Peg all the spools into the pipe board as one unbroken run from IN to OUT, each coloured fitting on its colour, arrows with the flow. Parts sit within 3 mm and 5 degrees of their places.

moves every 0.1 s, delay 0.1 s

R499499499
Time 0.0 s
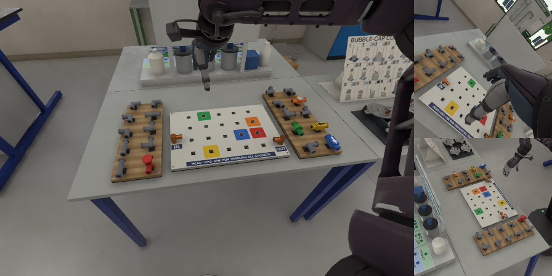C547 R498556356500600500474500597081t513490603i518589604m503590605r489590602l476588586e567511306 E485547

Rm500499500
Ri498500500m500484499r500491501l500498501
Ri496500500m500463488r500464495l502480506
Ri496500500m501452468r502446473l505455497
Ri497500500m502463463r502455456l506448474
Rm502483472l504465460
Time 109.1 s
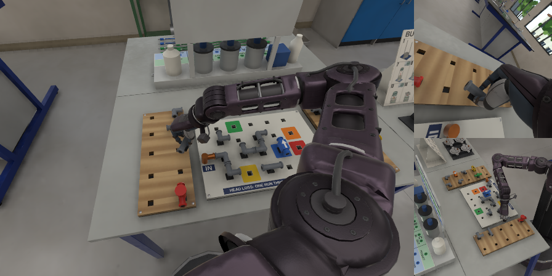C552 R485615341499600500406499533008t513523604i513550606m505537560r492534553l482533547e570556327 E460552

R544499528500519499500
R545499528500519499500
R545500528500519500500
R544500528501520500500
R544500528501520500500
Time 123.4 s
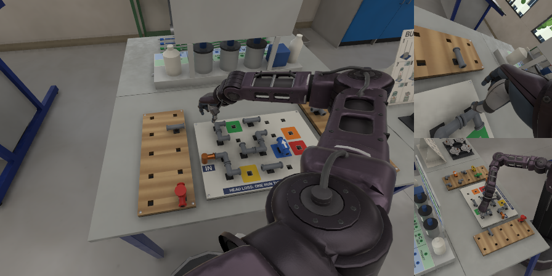C552 R497620372500600500433499575027t512512605i512567605m506537563r491534555l482533550e571559326 E460552

R460499497500518500500
R460499497500518500500
R461501497500518500500
R462503497500518500500
R468507496500518500500
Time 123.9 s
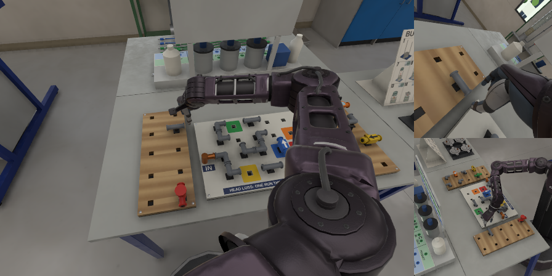C552 R478620371500600500460500592027t512512605i512567605m506537563r491534556l482533550e553564334 E460552

R475511497500517500500
R485512498500515500500
R494510499500512500500
hold
hold
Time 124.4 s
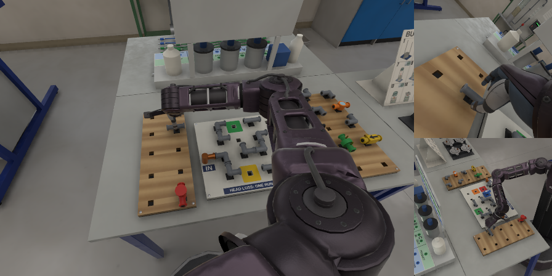C552 R471625371500600500482500598027t512512605i512567605m506537563r491534556l482533550e542568336 E460552

hold
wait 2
R500507498t500505500i500495500
R500514498
R500515498t500505500i500495500
R499510499t500505500i500494500
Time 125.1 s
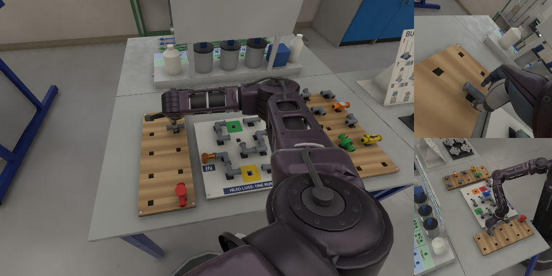C552 R471629370500600500482500598022t512516605i512563605m506537563r491534556l482533550e541570335 E460552

R499504499t500505500i500494500
R500501499500501500500t500505500i500494500
Rt500505500i500494500
Rt500505500i500494500
Rt500505500i501494500
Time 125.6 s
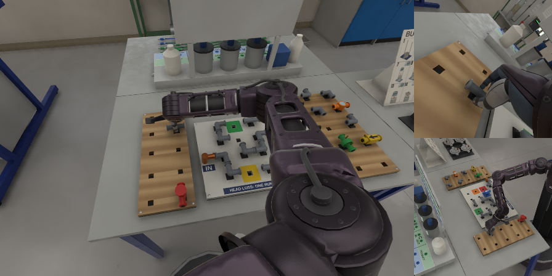C552 R471631370500600500483500599011t513522605i512555606m506537563r491534556l482533550e541571335 E460552

Rt500506500i501494500
Rt500502499i500497499
Rt500503499i500496499m500500499r500500499l500500499
R500496499m500500498r500500498l500500498
R500491499t501504499m500500497
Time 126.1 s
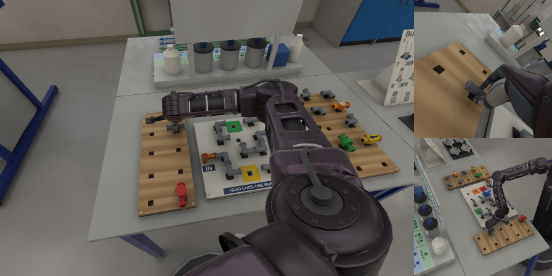C552 R471630370500600500483500599008t512524605i513552606m506537562r491534555l482533549e541571335 E460552

R499483499r500500498
R499477499e502486503
R499468499e502477505
R500462499e504472505
R500463499e504473504
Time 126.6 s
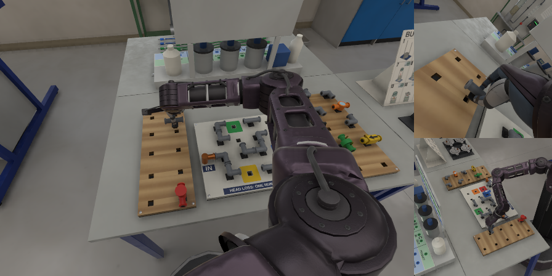C552 R471617370500600500483500599007t513524605i513552606m506537560r491534553l482533548e542563337 E460552

R500470498e502475503
R500482499
hold
R500499499
hold
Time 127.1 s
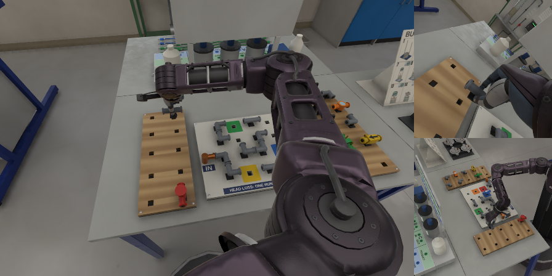C552 R471609370500600500483500599007t513524605i513552606m506537560r491534553l482533548e542556337 E460552

hold
B499498500
B495492500
B490482500
B484473500
B479465500
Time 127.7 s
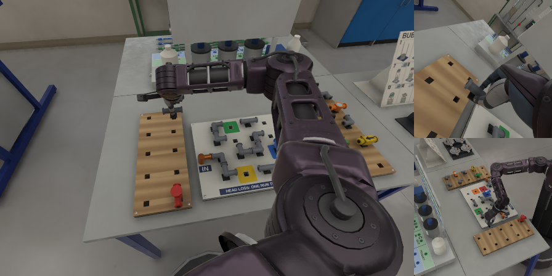C552 R472609370500600500483500599007t513524605i513552606m506537560r491534553l482533548e544556338 E460552

B475458500
B472452500
Rt499503499r500501499l500500499 B469447500
B467444501
B467442501
